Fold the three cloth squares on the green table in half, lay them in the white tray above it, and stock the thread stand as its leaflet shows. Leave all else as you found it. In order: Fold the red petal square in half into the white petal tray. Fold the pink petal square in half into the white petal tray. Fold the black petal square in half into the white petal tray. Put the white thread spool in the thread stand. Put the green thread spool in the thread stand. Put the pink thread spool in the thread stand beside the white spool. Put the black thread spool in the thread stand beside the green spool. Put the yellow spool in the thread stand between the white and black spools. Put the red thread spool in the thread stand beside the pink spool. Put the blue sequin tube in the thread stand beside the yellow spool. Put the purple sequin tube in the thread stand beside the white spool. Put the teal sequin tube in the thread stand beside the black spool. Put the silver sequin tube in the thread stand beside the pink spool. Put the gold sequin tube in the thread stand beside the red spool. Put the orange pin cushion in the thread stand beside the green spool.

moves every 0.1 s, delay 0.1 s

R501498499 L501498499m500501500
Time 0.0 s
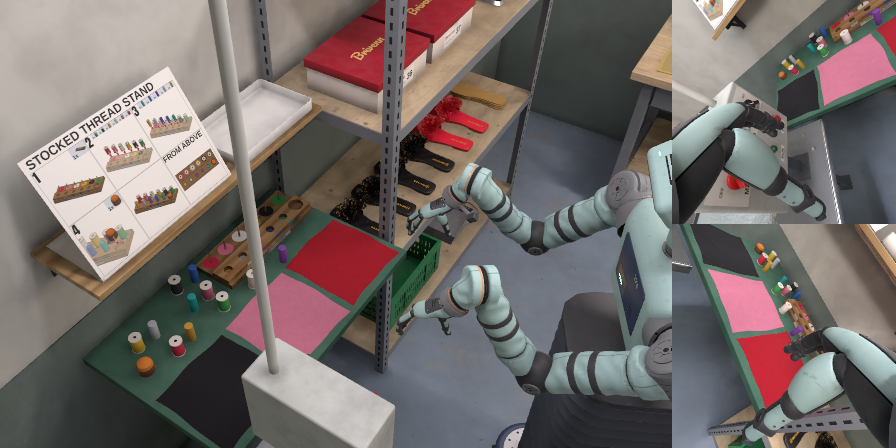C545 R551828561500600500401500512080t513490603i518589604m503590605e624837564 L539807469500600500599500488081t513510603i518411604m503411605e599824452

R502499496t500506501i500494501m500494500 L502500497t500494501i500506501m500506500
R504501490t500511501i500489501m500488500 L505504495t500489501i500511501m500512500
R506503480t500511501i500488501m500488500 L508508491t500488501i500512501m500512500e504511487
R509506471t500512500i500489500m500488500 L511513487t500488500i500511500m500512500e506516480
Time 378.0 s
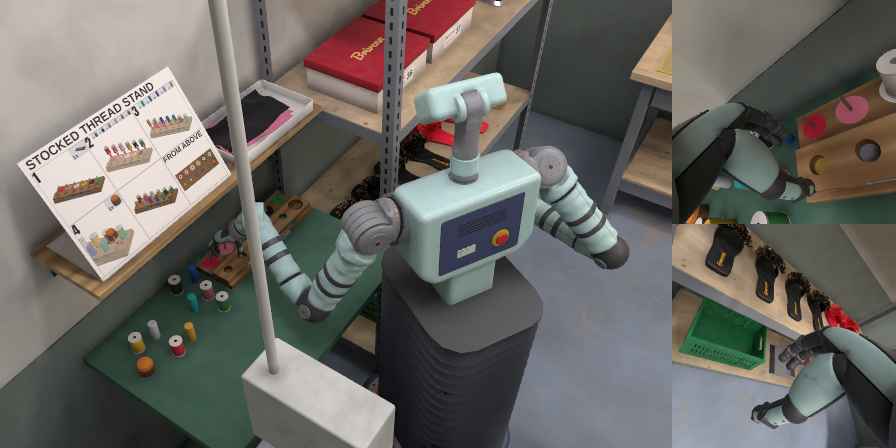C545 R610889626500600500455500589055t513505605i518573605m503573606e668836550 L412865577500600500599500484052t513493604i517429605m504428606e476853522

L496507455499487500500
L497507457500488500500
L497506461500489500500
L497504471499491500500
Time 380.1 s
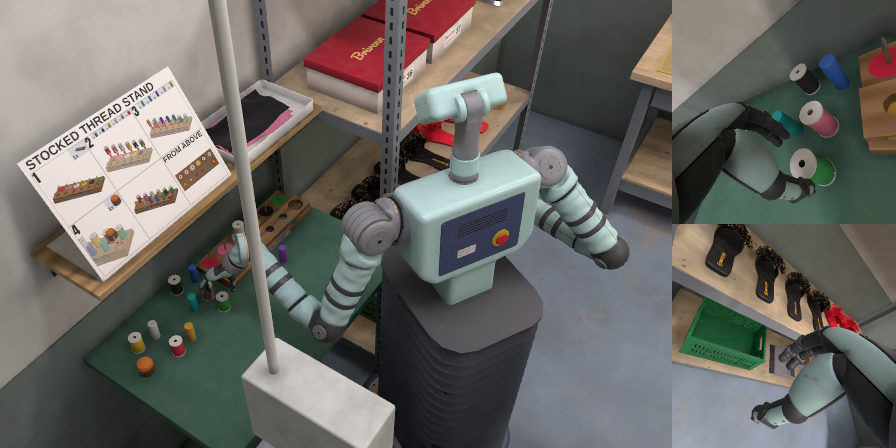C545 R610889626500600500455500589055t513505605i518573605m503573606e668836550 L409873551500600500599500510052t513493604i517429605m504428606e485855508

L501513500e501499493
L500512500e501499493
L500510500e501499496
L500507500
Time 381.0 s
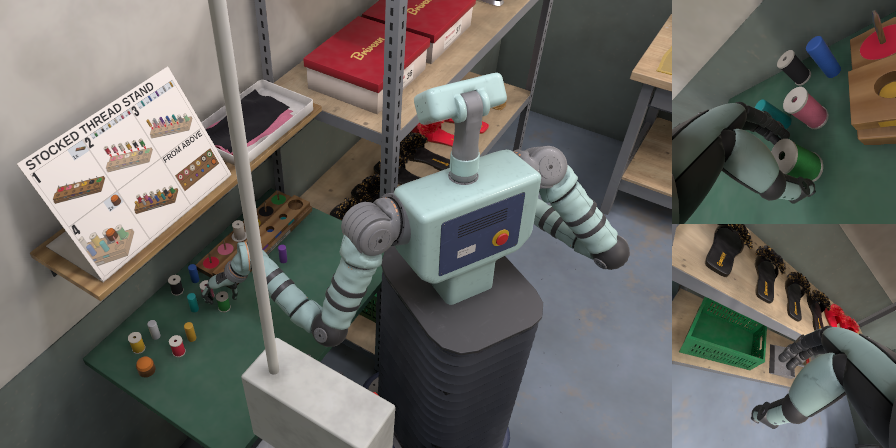C545 R610889626500600500455500589055t513505605i518573605m503573606e668836550 L409880551500600500600500510052t513493604i517429605m504428606e486855505

Lt500496500i500503500m500503499
Lt500494500i500505500m500505499
Lt500494500m500505500
Lt500495500i500505500m500505500
Lt500496500i500505500m500505500
Lt500496500i500505500m500505500
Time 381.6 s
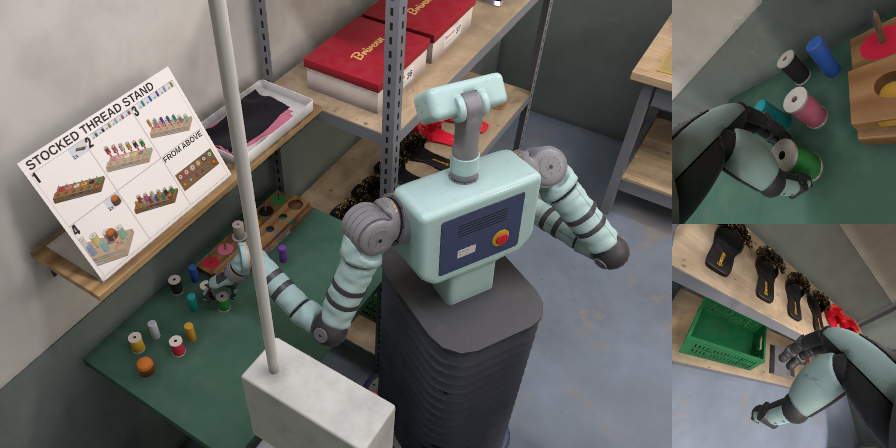C545 R610889626500600500455500589055t513505605i518573605m503573606e668836550 L409880551500600500600500510040t513487604i517434605m504434605e486855505

Lt499496500i500505500m500505500
Lt499496500i500505500m500505500
Lt500496500i500506500m500505500
Lt500499500i500501500m499500500
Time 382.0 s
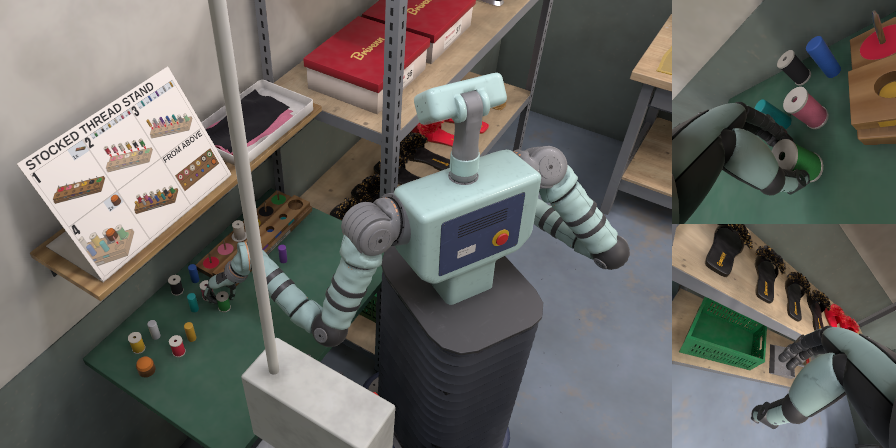C545 R610889626500600500455500589055t513505605i518573605m503573606e668836550 L409880551500600500600500510031t513483604i517440606m504439605e486855505

Lt501494499i500503499m500501499
Lt501488498i500506498m500502499
Lt501486497i500508498m500504499
Li500508498m500504499
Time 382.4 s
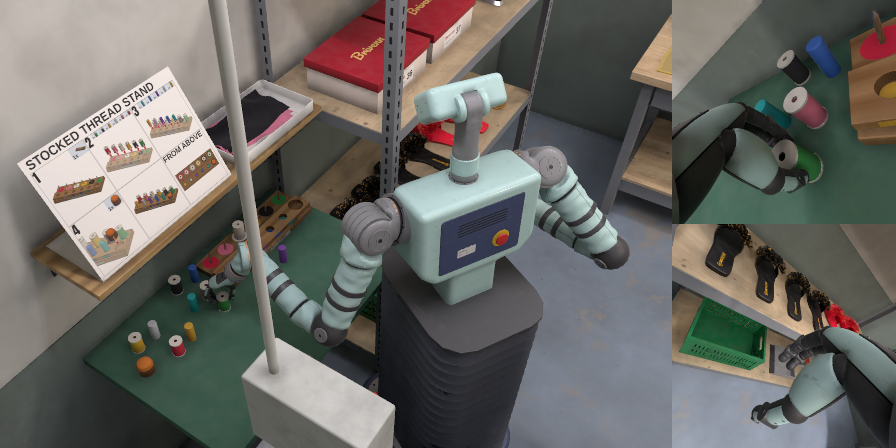C545 R610889626500600500455500589055t513505605i518573605m503573606e668836550 L409880551500600500600500510029t513482604i518441605m504440605e486855505

Lt501487497i500510498m500506499
hold
Lt501487497
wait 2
L500495500
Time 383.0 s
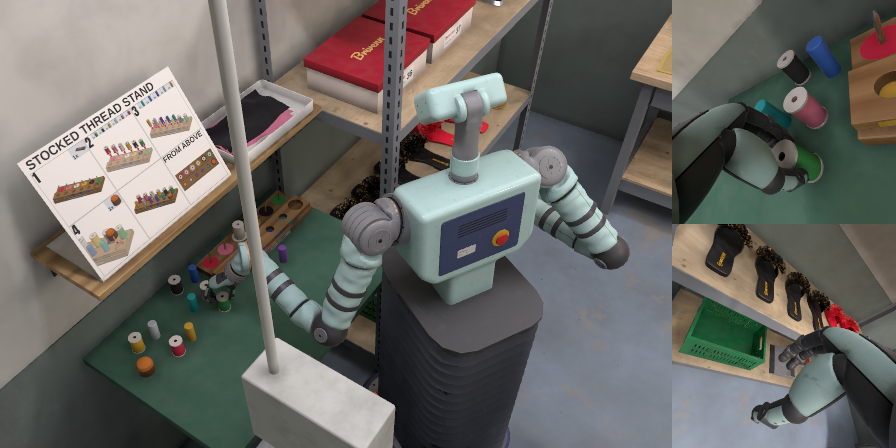C545 R610889626500600500455500589055t513505605i518573605m503573606e668836550 L409880551500600500600500510028t513481604i518442605m503440605e486855505

L500490500
L500483500
L501477501
L503476507500502500500
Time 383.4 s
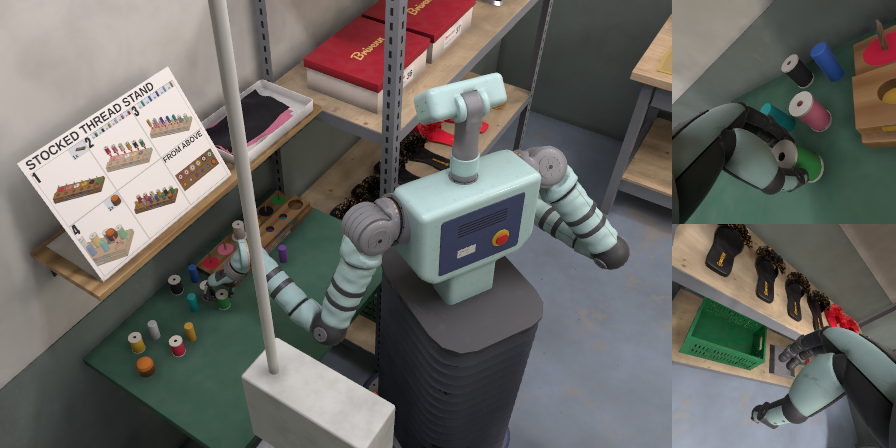C545 R610889626500600500455500589055t513505605i518573605m503573606e668836550 L409877551500600500600500510028t513481604i518442605m503440606e485855506

L505479514500504500500
L508484525500507500500
L512489534500510500500e494501515
L514491539500512500500e494500515
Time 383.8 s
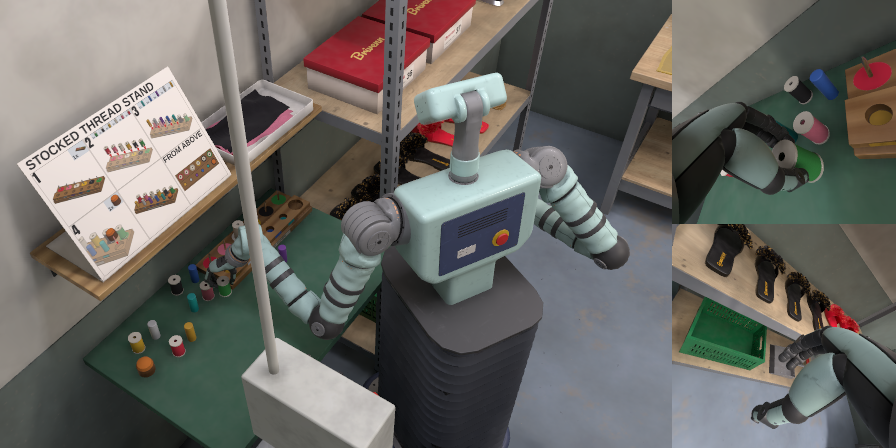C545 R610889626500600500455500589055t513505605i518573605m503573606e668836550 L412868558500600500600500504028t513481604i518442605m503440606e484855512

L514492540500513500500e494500517
L515492540500513500500e495500519
L515492541500513499500e494499520
L515492541501513499500
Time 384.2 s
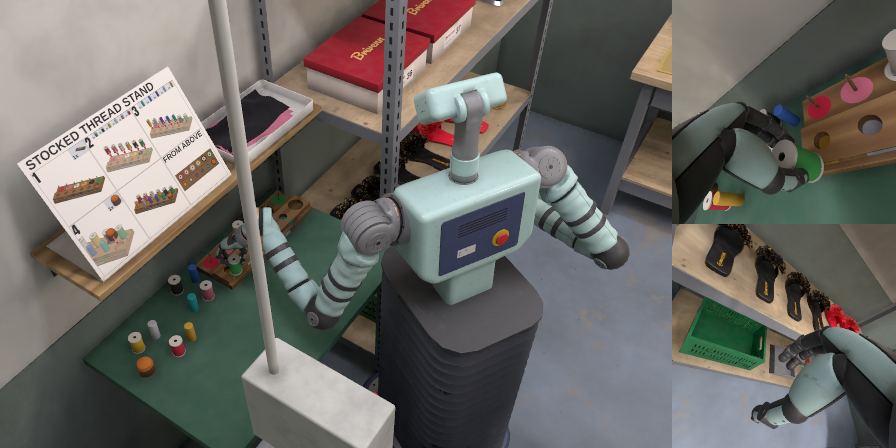C545 R610889626500600500455500589055t513505605i518573605m503573606e668836550 L418865575500600499599500485028t513481604i518442605m503440606e481856520

L514492540501513500500
L514492540501513500500
L514493540501512500500
L513495539500512500500
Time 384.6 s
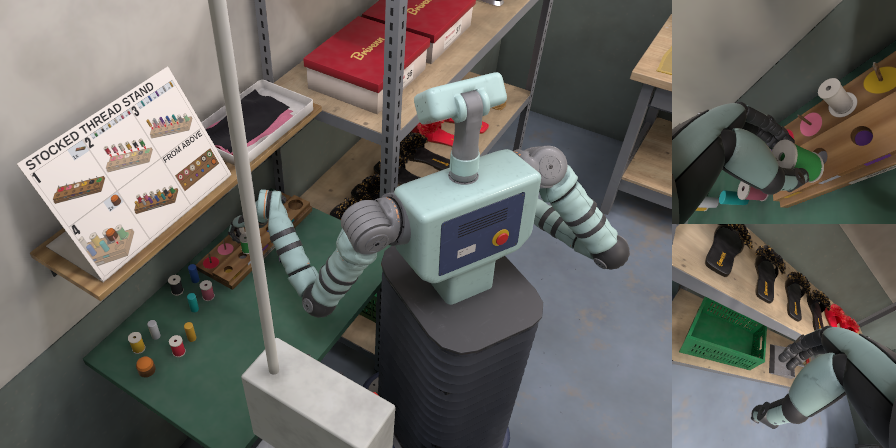C545 R610889626500600500455500589055t513505605i518573605m503573606e668836550 L425862593500600500594499466028t513481604i518442605m503440606e479854529

L511496538500511500500
L510497537501511500500
L509498537501510500500
L508499536501510500500e490491518
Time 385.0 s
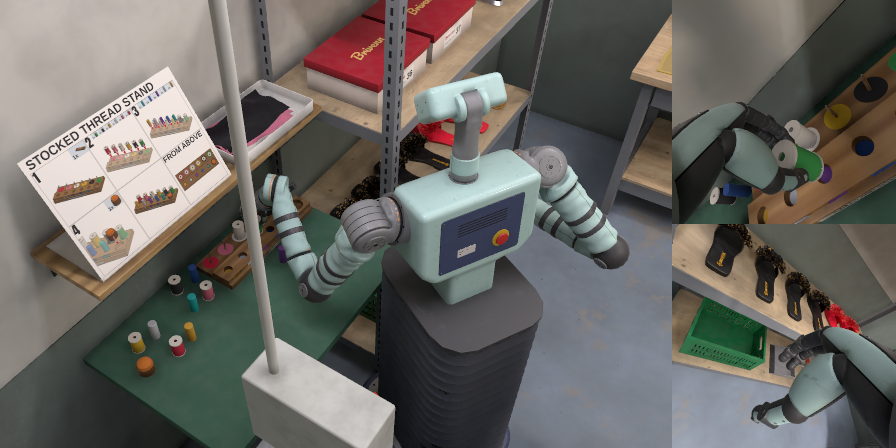C545 R610889626500600500455500589055t513505605i518573605m503573606e668836550 L430861610500600499586499450028t513481604i518442605m503440606e476852539

L509499536501510500500e489490518
L509499536501510500500
L509499536501510500500
L509499536501510500500
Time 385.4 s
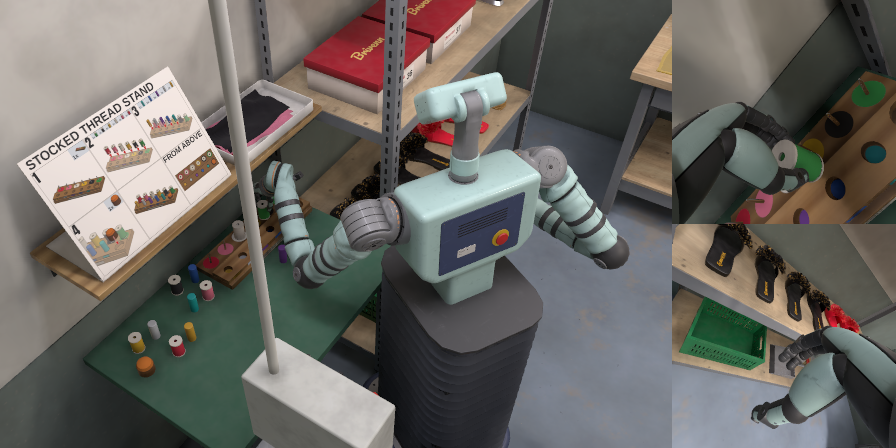C545 R610889626500600500455500589055t513505605i518573605m503573606e668836550 L435861627500600500578500437028t513481604i518442605m503440606e473848548

L509499537501510500500
L509498537501510499500
L509498536501510499500
L509499534501510500500
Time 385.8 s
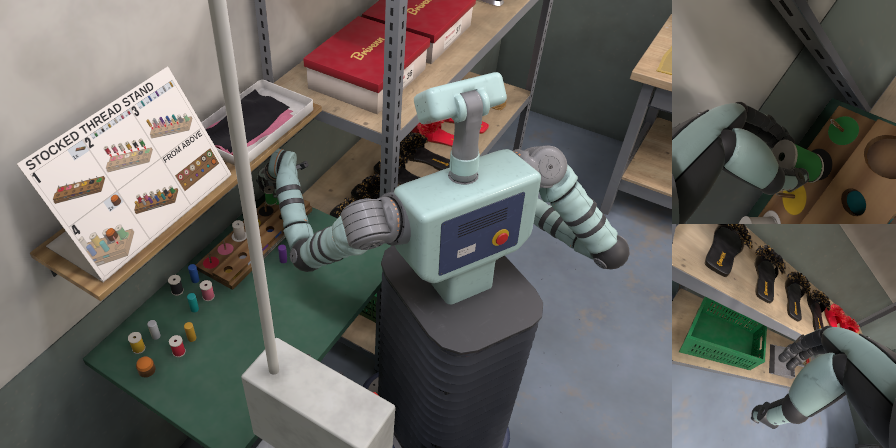C545 R610889626500600500455500589055t513505605i518573605m503573606e668836550 L439862643501600500567499426028t513481604i518442605m503440606e471842558

L508499531501509500500
L506498523501507500500
L504498514501504500500
L502498506
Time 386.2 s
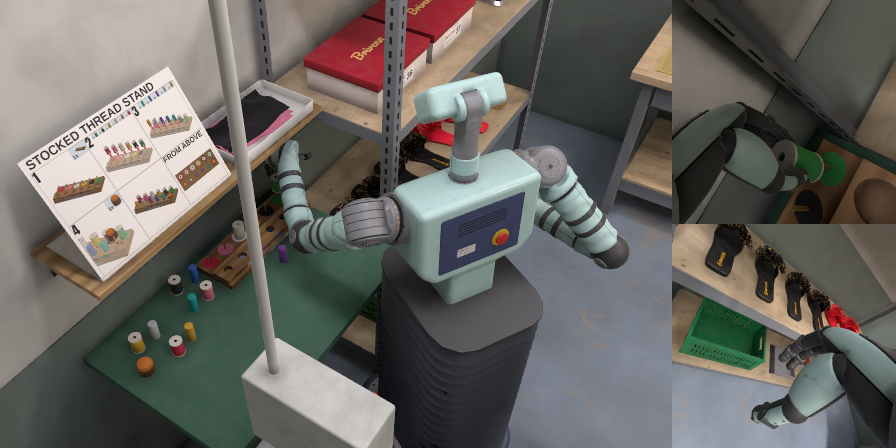C545 R610889626500600500455500589055t513505605i518573605m503573606e668836550 L442862657500600500557499418028t513481604i518442605m503440606e470836568

L501498501500501500500
hold
hold
hold
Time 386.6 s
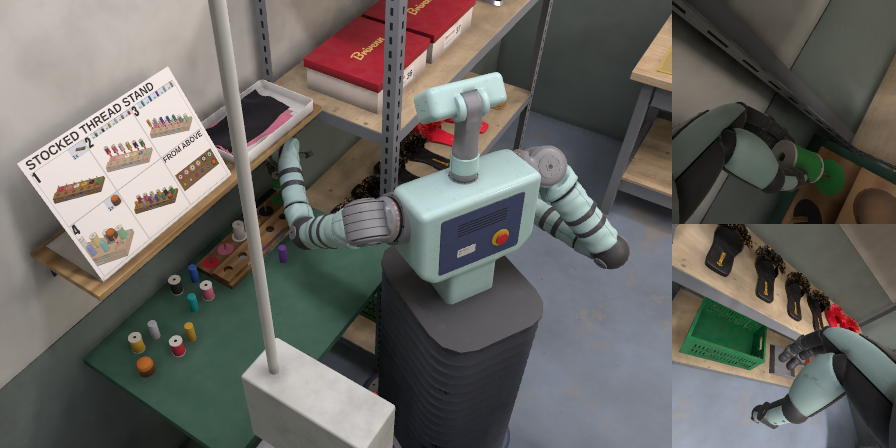C545 R610889626500600500455500589055t513505605i518573605m503573606e668836549 L443862659501600500556499417028t513481604i518442605m503440606e470835569

hold
L500499498
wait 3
L500499499i498509498m501506498
L499500498
L498502498
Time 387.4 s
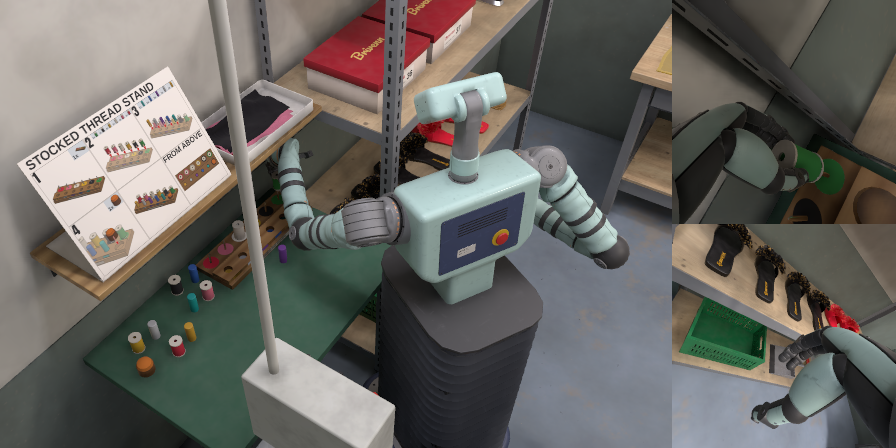C545 R610889626500600500455500589055t513505605i518573605m503573606e668836550 L443862658501600500556499417028t513481604i518442605m504441606e470835569

L498504498
L498506498
L499507498
L500507498
